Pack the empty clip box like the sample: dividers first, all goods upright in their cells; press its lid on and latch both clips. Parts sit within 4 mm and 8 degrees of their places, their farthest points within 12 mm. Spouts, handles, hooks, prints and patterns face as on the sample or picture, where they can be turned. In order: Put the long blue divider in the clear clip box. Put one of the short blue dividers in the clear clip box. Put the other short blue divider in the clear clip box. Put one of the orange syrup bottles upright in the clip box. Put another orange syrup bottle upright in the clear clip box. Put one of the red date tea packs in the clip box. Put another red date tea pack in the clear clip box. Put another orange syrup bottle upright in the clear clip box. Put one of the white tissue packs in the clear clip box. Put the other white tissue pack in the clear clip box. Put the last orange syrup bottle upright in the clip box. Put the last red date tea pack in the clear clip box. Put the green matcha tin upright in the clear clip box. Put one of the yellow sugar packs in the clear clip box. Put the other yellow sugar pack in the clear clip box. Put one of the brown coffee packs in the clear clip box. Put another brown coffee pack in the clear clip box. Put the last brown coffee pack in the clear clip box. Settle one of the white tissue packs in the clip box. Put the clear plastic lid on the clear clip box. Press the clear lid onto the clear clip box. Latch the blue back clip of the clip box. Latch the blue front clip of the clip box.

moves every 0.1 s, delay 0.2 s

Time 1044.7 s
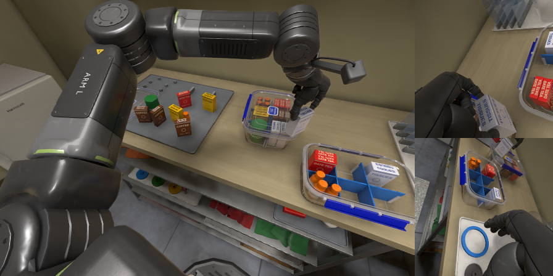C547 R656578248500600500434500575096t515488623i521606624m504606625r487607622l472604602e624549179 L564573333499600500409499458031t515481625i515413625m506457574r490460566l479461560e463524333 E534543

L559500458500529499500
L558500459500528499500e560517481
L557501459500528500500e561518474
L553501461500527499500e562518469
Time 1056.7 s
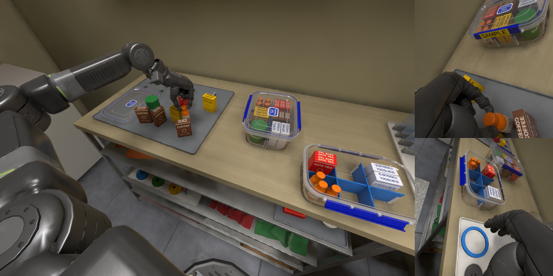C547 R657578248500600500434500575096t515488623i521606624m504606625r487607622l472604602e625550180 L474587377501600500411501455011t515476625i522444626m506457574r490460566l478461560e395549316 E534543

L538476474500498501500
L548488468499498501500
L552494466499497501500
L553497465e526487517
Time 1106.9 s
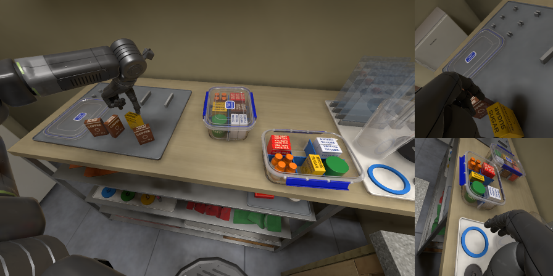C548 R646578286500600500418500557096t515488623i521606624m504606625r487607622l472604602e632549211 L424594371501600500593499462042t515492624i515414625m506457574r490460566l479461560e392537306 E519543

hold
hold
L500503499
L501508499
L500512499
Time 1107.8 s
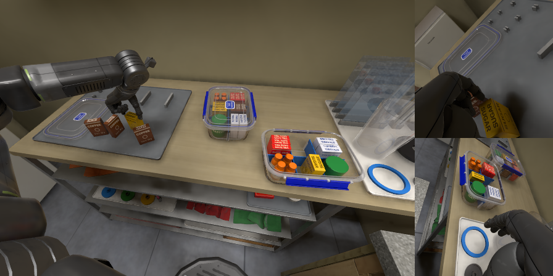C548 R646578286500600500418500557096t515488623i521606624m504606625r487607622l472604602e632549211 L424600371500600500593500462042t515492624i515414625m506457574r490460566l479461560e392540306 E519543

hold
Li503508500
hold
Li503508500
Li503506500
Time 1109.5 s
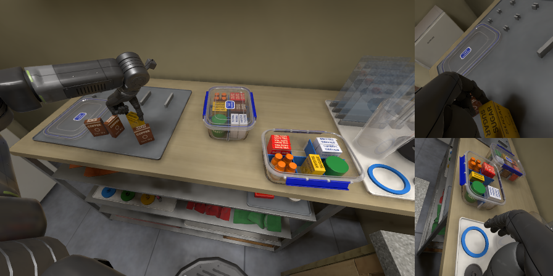C548 R646578286500600500418500557096t515488623i521606624m504606625r487607622l472604602e632549211 L424600371500600500593500462038t515496624i520429625m506457574r490460566l479461560e392540306 E519543

L499466499
L499456499
L499450499e503482498
L508454496500502501500
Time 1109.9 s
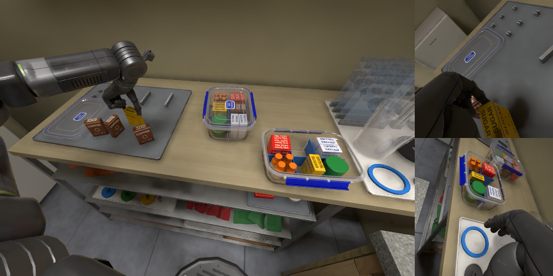C548 R646578286500600500418500557096t515488623i521606624m504606625r487607622l472604602e632549211 L424589371501600500593500462038t515496624i519429625m506457574r490460566l479461560e391537305 E519543

L523461490500505501500
L542473483500510500500e514480505
L556484478500514500500e519479508
L563493476500515500500e524478510
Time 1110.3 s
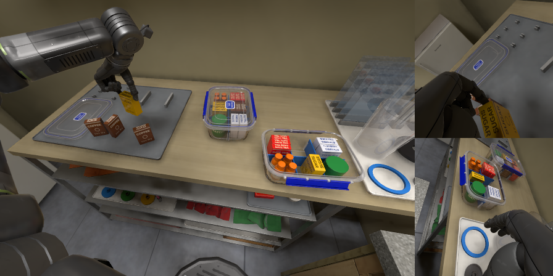C548 R646577286500600500418500557096t515488623i521606624m504606625r487607622l472604602e632549211 L432574368500600500590500457038t515496624i519429625m506457574r490460566l479461560e395530306 E519543

L565497475500516500500e530475511
L565498475500516500500e534477512
L565497474499516500500e537478512
L565498474499516499500e541477510
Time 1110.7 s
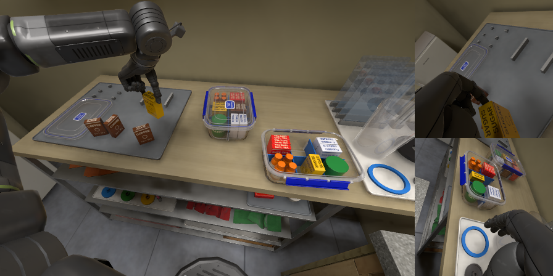C548 R646578286500600500418500557096t515488623i521606624m504606625r487607622l472604602e632549211 L456572359499600501579501439038t515496624i519429625m506457574r490460566l479461560e405521310 E519543

L565498475500516499500e544478509
L566498474500516499500e547482509
L566499474500516499500e548488509
L565499475499516499500e550492508
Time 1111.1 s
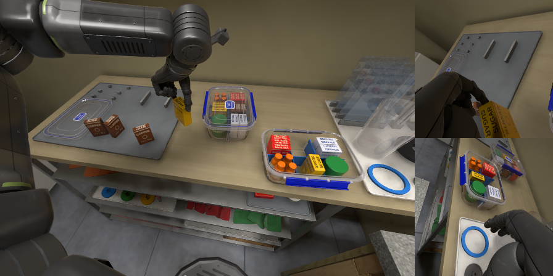C548 R646578286500600500418500557096t515488623i521606624m504606625r487607622l472604602e632549212 L481572349499600501565501424038t515496624i519429625m506457574r490460566l479461560e421513314 E519543

L565500475500516499500e551493505
L564499475500516500500e552495503
L565499474500516500500e554496500
L565499475500516499500e553499498
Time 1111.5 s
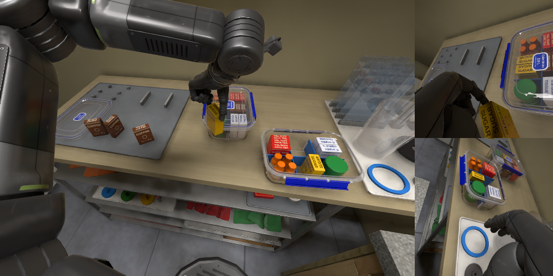C548 R646578286500600500418500557096t515488623i521606624m504606625r487607622l472604602e632549211 L506572340499600501548501412038t515496624i519429625m506457574r490460566l479461560e441510316 E519543

L565500475500516499500e553499494
L565500475500517499500
L564500475500516500500
L564501475500516499500
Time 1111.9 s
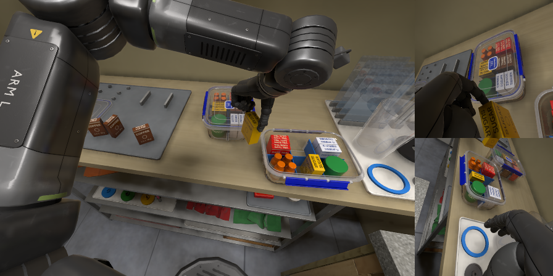C548 R646578286500600500418500557096t515488623i521606624m504606625r487607622l472604602e631549211 L531573330499600500528500404038t515496624i519429625m506457574r490460566l479461560e461510314 E519543

L564501475500516499500e551524493
L556505478500514499500e545536498
L545511482500511499500e538536498
L530516488500508499500e527522495
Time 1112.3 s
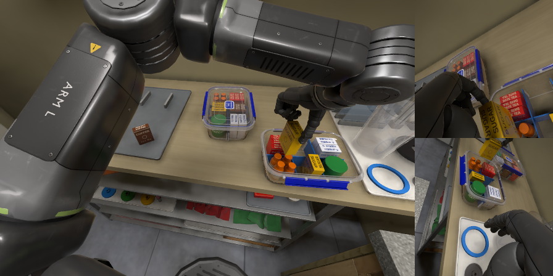C548 R646578286500600500418500557096t515488623i521606624m504606625r487607622l472604602e631549212 L555574321499600500508500400038t515496624i519429625m506457574r490460566l479461560e479518311 E519543

L515517493e515516498
L503512498e505513502
L498507499e501510503
Le502503500
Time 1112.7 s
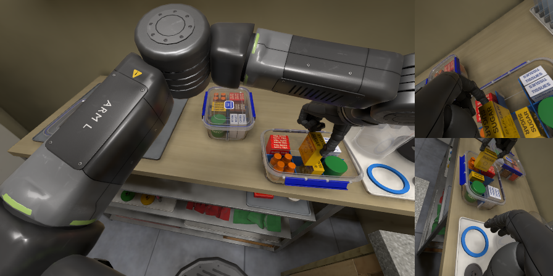C548 R646578286500600500418500557096t515488623i521606624m504606625r487607622l472604602e631549212 L563580318500600500501500400038t515496624i519429625m506457574r490460566l479461560e486525311 E519543

hold
hold
L499500500
L498501500499501499500
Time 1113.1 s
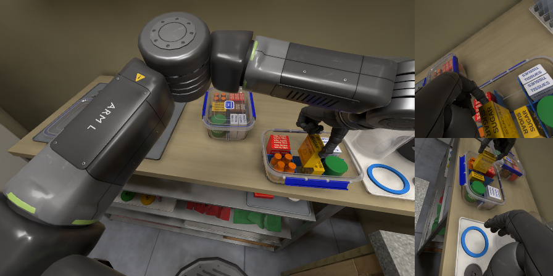C548 R646578286500600500418500557096t515488623i521606624m504606625r487607622l472604602e631549212 L563581318500600500501500400038t515496624i519429625m506457574r490460566l479461560e486526311 E519543

L498502500498502499500
L498502500498502499500
L499504500498502499500
L499507499
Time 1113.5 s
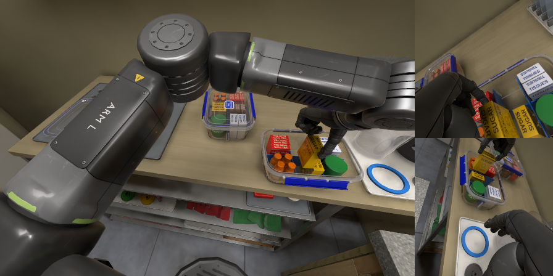C548 R646578286500600500418500557096t515488623i521606624m504606625r487607622l472604602e631549211 L563582318501600498500498400038t515496624i519429625m506457574r490460566l479461560e485527312 E519543

Re500501501 L499513499e502516504
L499518499e504524505
L499524499
L499527499
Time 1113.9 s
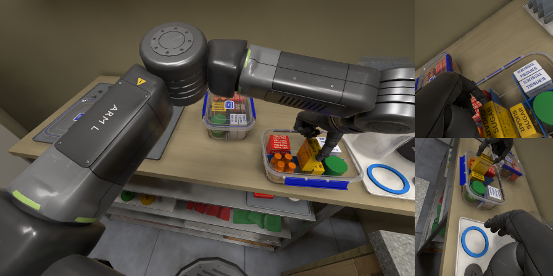C548 R646578286500600500418500557096t515488623i521606624m504606625r487607622l472604602e631549212 L564586318501600497499497400038t515496624i519429625m506457574r490460566l479461560e485532314 E519543

L499528499e505522502
L499526499e503527503
L499521499
L499514500
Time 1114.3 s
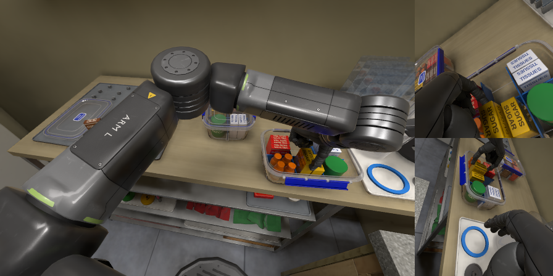C548 R646578286500600500418500557096t515488623i521606624m504606625r487607622l472604602e631549212 L564597318501600497498497400038t515496624i519429625m506457574r490460566l479461560e486541315 E519543

L499507500500500500500
hold
hold
hold
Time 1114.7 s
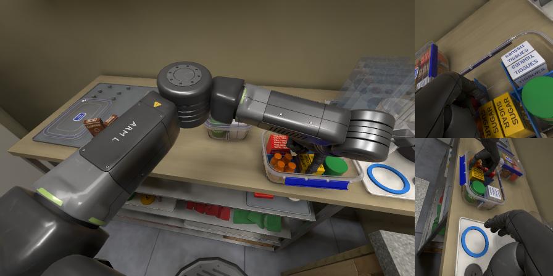C548 R646578286500600500418500557096t515488623i521606624m504606625r487607622l472604602e631549212 L564601318501600497498497400038t515496624i519429625m506457574r490460566l479461560e486544315 E519543

Lt500498500i501499500
Lt500499500i500501500
L499500499t500501500i500499500
Lt500502500i500499500
L499499499t500503500i500498500
L498497500t500503500i500497500
L498491500t500504500
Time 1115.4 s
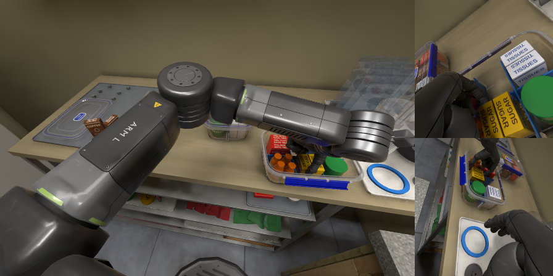C548 R646578286500600500418500557096t515488623i521606624m504606625r487607622l472604602e631549212 L564601318501600497498497400041t515498624i520427626m506457574r490460566l479461560e486544315 E519543

L498484500t500504500
L496471501500501500500t500504500
L489464504500502500500
L471470514500506500500t500499500i499496500
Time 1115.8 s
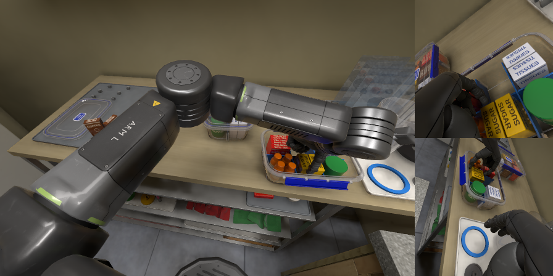C548 R646578286500600500418500557096t515488623i521606624m504606625r487607622l472604602e631549211 L564598318501600497498497400045t515501624i520425626m506457574r490460566l479461560e485542315 E519543

L453483525500510500500t500495500i497491500e446489522
L439493533500513500500t500493500i497491500e429496525
L435496534500514500500t500493500i497494500e424498520
L434497531500515500500t500494500e422501513
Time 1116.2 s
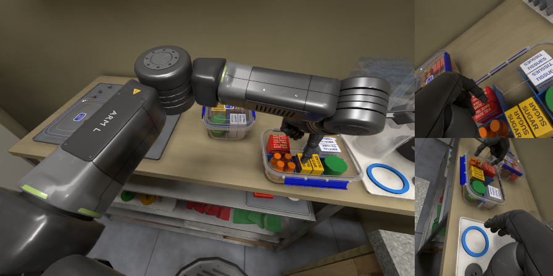C548 R646578286499600500418500557096t515488623i521606624m504606625r487607622l472604602e631549212 L552588325501600497489497401047t515500624i518419626m506457574r490460566l479461560e467537323 E519543

L435498529501515500500
L434497528501515500500i499500500
L433498527500514500500
L433498526500514500500t500499500e422507484
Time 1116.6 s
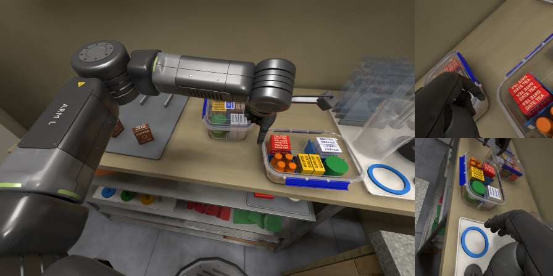C548 R646578286500600500418500557096t515488623i521606624m504606625r487607622l472604602e631549211 L528588337500600498470498405042t515493624i516415626m506457574r490460566l479461560e437539326 E519543

L431498526500514500500
L432498524501515500500
L431498522500515500500
L431499520500515500500
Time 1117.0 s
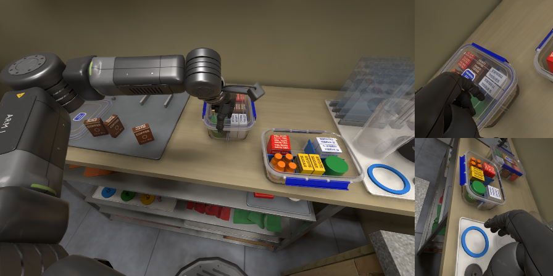C548 R646578286500600500418500557096t515488623i521606624m504606625r487607622l472604602e632549211 L503587347500600498453498412041t515492624i515415626m506457574r490460566l479461560e409542318 E519543

L430499519500514500500
L429500517501515500500e454508460
L429499516501515500500e460506460
L428499514501515500500
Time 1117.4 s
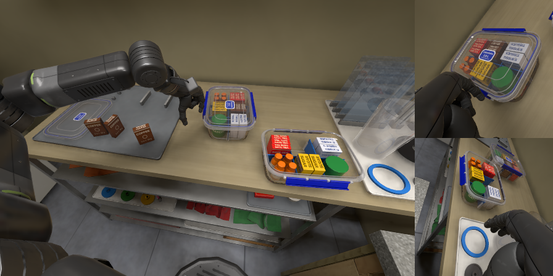C548 R646578286500600500418500557096t515488623i521606624m504606625r487607622l472604602e632549212 L478587355500600498437498422041t515492624i515415626m506457574r490460566l479461560e388547304 E519543

L429500513501515500500
L429501512501515500500
L430501510501515500500
L429500508500515500500
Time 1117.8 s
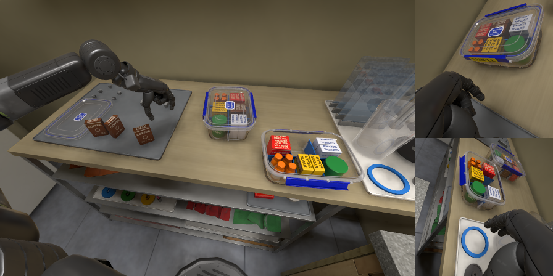C548 R647578286500600500418500557096t515488623i521606624m504606625r487607622l472604602e632549212 L451588361500600499424499436041t515492624i515415626m506457574r490460566l479461560e377550291 E519543

L429500507500515500500
L428501505500515501500
L428501504501515501500
L430501503501515500500
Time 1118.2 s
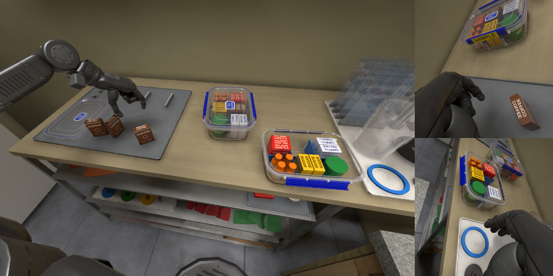C548 R647578286500600500418500557096t515488623i521606624m504606625r487607622l472604602e632549212 L425588364501600499413500451041t515492624i515415626m506457574r490460566l479461560e373551285 E519543

L435502502501514500500
L444507500500512500500
L455513500500509501500
L473517500500506501500
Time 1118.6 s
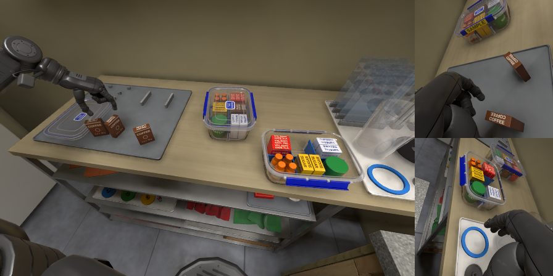C548 R647578286500600500418500557096t515488623i521606624m504606625r487607622l472604602e632549212 L399589365501600500405501468041t515492624i515415626m506457574r490460566l479461560e374551286 E519543

L488516500
L498511499
hold
hold
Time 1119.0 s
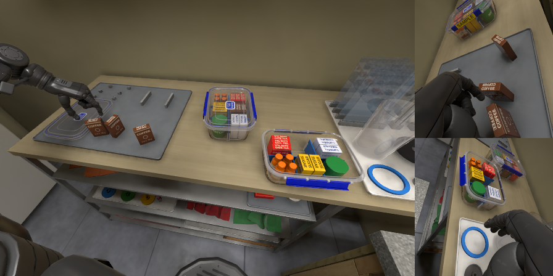C548 R647578286500600500418500557096t515488623i521606624m504606625r487607622l472604602e632549212 L390595365501600500403501475041t515492624i515415626m506457574r490460566l479461560e375552288 E519543

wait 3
L501499500
hold
hold
L501503500
L502507500
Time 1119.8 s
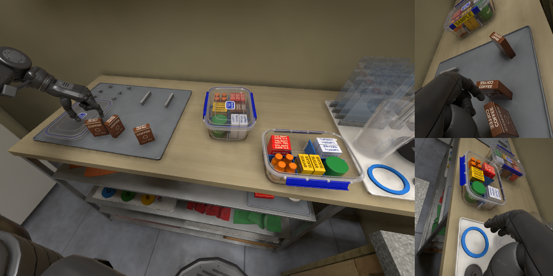C548 R647578286500600500418500557096t515488623i521606624m504606625r487607622l472604602e632549212 L390596366500600500403500474041t515492624i515415626m506457574r490460566l479461560e375552288 E519543

L502511500
L501511500
hold
hold
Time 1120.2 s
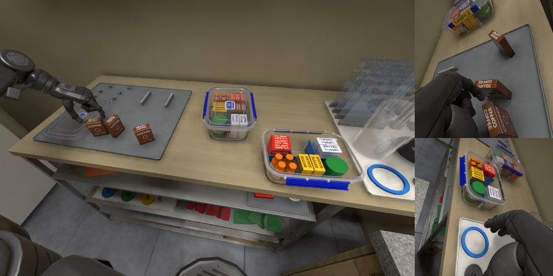C548 R647578286500600500418500557096t515488623i521606624m504606625r487607622l472604602e632549212 L390599366500600500403500474041t515492624i515415626m506457574r490460566l479461560e375553288 E519543

hold
L500499499t501495500i504505500
Li504506500
hold
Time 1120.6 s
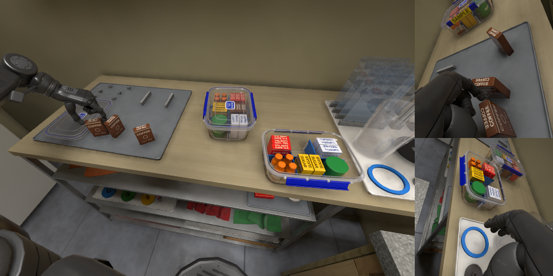C548 R647578286500600500418500557096t515488623i521606624m504606625r487607622l472604602e632549212 L390600366500600500403500475040t515491624i516416626m506457574r490460566l479461560e375553288 E519543

Li503504500
Lt499496500i503505499
Lt497494500i502506499
Lt496492500i502506499
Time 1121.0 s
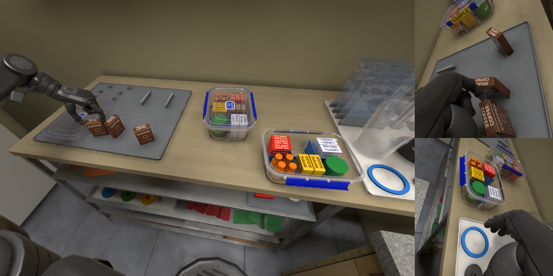C548 R647578286500600500418500557096t515488623i521606624m504606625r487607622l472604602e632549212 L390600366500600500403500475035t515489624i521421626m506457574r490460566l479461560e375553288 E519543

Lt497491500i501507500
Lt499490500
Lt501490500i498506500
hold
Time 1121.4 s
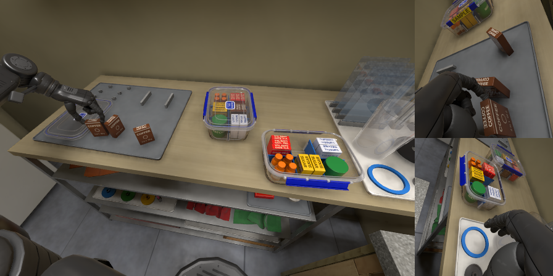C548 R647578286500600500418500557096t515488623i521606624m504606625r487607622l472604602e632549212 L390600366500600500403500474033t511487625i523421626m506457574r490460566l479461560e375553288 E519543

hold
L500493500
L501484500
L501470500
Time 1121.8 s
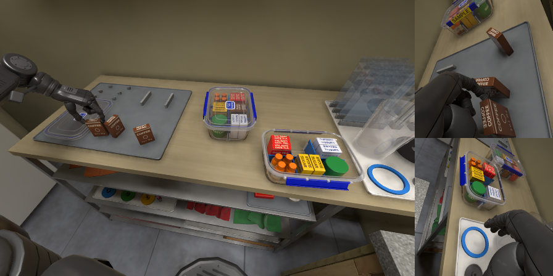C548 R647578286500600500418500557096t515488623i521606624m504606625r487607622l472604602e632549212 L390600366500600500403500474032t511486625i521420626m506457574r490460566l479461560e375553288 E519543

L500459499
L500450499
L504449499
L522458497500501500500
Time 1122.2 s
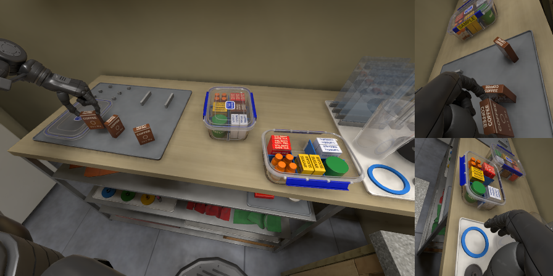C548 R647578286500600500418500557096t515488623i521606624m504606625r487607622l472604602e632549212 L390586366500600500403500474032t511486625i521420626m506457574r490460566l479461560e376551289 E519543

L542470494
L561483490500502500500
L569491489500502500500
L573497488500502500500e500498502
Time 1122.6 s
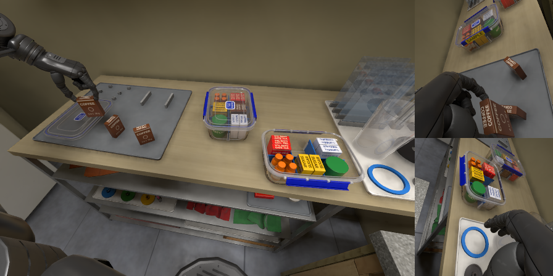C548 R647578286500600500418500557096t515488623i521606624m504606625r487607622l472604602e632549212 L403573364500600500403500476032t511486625i521420626m506457574r490460566l479461560e376549289 E519543

L573497489500502500500
L574497489500502499500
L574498489500503499500
L573499489
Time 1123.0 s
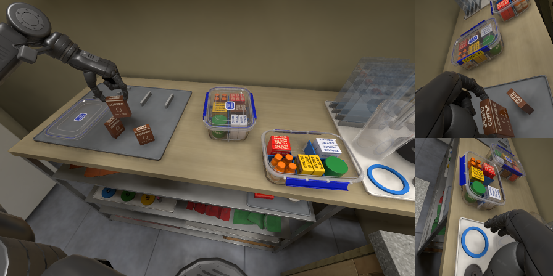C548 R647578286500600500418500557096t515488623i521606624m504606625r487607622l472604602e632549212 L430573360499600500402499478032t511486625i521420626m506457574r490460566l479461560e378549291 E519543

L573499489500502499500e518495523
L573498489500502499500
L572498489500503500500
L573499489
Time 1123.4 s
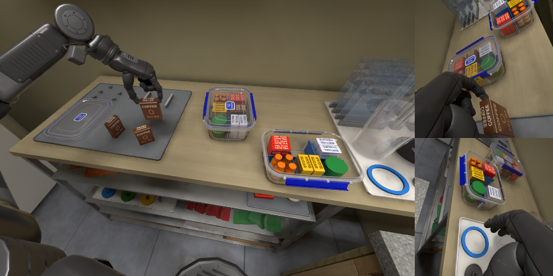C548 R647578286500600500418500557096t515488623i521606624m504606625r487607622l472604602e632549212 L458573356500600500402500481032t511486625i521420626m506457574r490460566l479461560e384548300 E519543

L572499489500502500500e536493531
L572499489500502499500e541492531
L571498489500502499500e544490529
L571499489500502499500
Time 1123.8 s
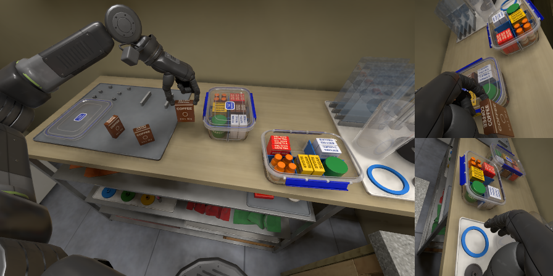C548 R646578286500600500418500557096t515488623i521606624m504606625r487607622l472604602e632549212 L485573352499600500401499484032t511486625i521420626m506457574r490460566l479461560e398545312 E519543

L570499489501502499500
L570499489501502499500
L572499489501502499500e559492519
L571500489500502500500e563490515
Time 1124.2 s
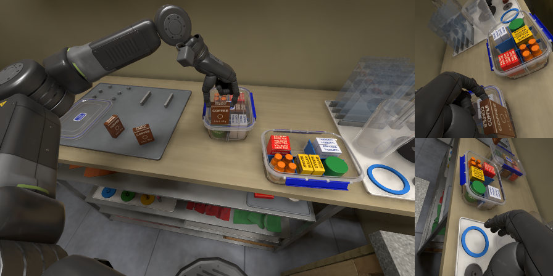C548 R646578286500600500418500557096t515488623i521606624m504606625r487607622l472604602e632549212 L513572348500600500401500487032t511486625i521420626m506457574r490460566l479461560e417543322 E519543

L571500489500502500500e564491510
L571501489500502499500e566495506
L571500489501502499500e569497501
L569501489501502499500e569498496
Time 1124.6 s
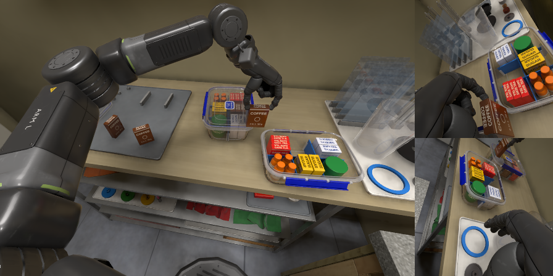C548 R646578286500600500418500557096t515488623i521606624m504606625r487607622l472604602e631549211 L540573344499600499401499490032t511486625i521420626m506457574r490460566l479461560e441539326 E519543

L565501490501502499500e567498491
L555507492501502499500e558502489
L544512493e546505488
L525517496
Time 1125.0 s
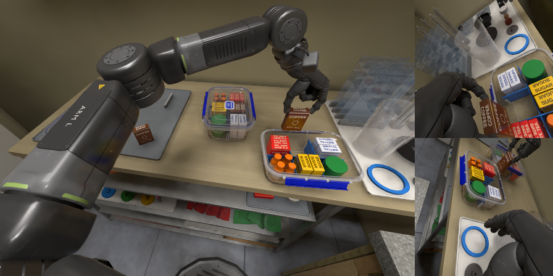C548 R646578286500600500418500557096t515488623i521606624m504606625r487607622l472604602e631549211 L565574340500600500400500493032t511486625i521420626m506457574r490460566l479461560e466539323 E519543

L510516498500500499500
L500512500
L498504500
hold
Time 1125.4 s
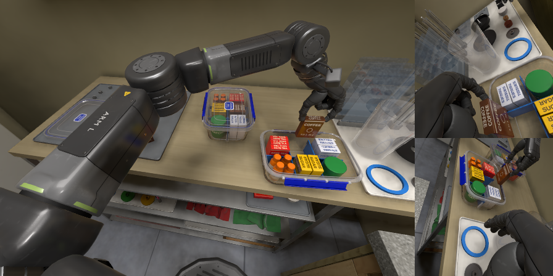C548 R646578286500600500418500557096t515488623i521606624m504606625r487607622l472604602e631549211 L572581339500600500400500493032t511486625i521420626m506457574r490460566l479461560e472542322 E519543

hold
hold
hold
L497498500
hold
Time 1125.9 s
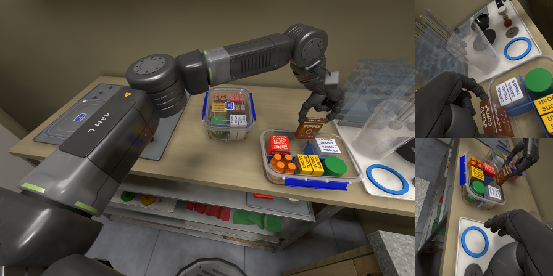C548 R646578286500600500418500557096t515488623i521606624m504606625r487607622l472604602e631549211 L572581339500600500400500493032t511486625i521420626m506457574r490460566l479461560e472542322 E519543

L497498499
hold
hold
hold
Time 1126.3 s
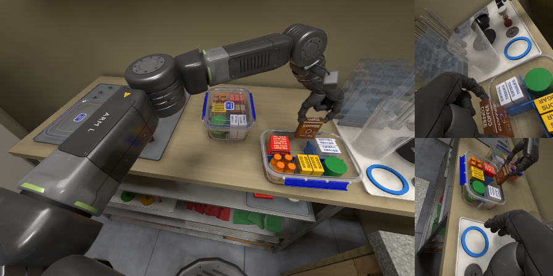C548 R646578286500600500418500557096t515488623i521606624m504606625r487607622l472604602e631549211 L572581339500600500400500493032t511486625i521420626m506457574r490460566l479461560e472542322 E519543

L498502498500500501500
L497505497501501501500
L497511496
L498516498
L498523499
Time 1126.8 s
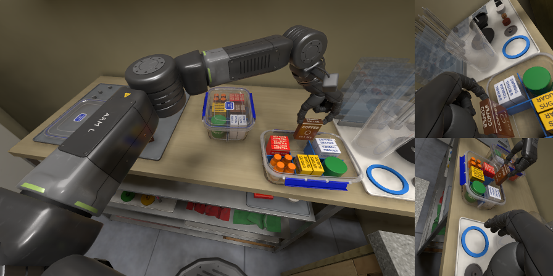C548 R646578286500600500418500557096t515488623i521606624m504606625r487607622l472604602e631549211 L571583338499600501400499494032t511486625i521420626m506457574r490460566l479461560e471543322 E519543

L498528500
L499531499
L499530499
L499524499e501510500
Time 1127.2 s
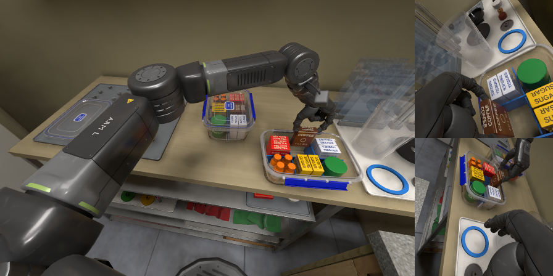C548 R646578286500600500418500557096t515488623i521606624m504606625r487607622l472604602e631549211 L571593338499600501400499494032t511486625i521420626m506457574r490460566l479461560e471549323 E519543

L498517499
L498508500
hold
hold
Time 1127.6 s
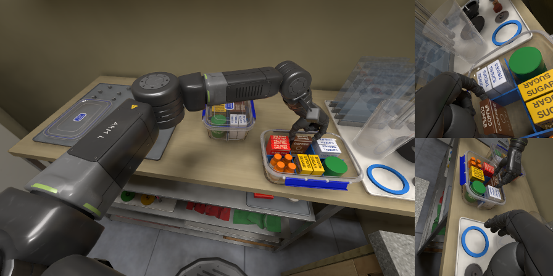C548 R646578286500600500418500557096t515488623i521606624m504606625r487607622l472604602e631549211 L571601338499600501400499494032t511486625i521420626m506457574r490460566l479461560e470552323 E519543

hold
Lt501501499i500502499
L499500499t501500500i500501500
Lt499500500i500499500
Lt499500500
